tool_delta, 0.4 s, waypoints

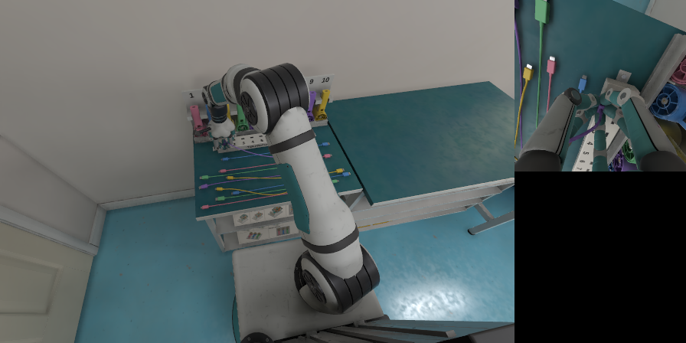R -141 702 616, 0 100 -1, 43 1 90, 9, tips 0 -12 143, 13 -6 144, 7 9 144, -9 11 145, -10 -4 143. Base. Head -10 56. Camera 756, 0 83 56, 100 0 0

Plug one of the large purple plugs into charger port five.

R499498498500500500491t500503498i491505494m494493495r508491493l508503495 B500500500
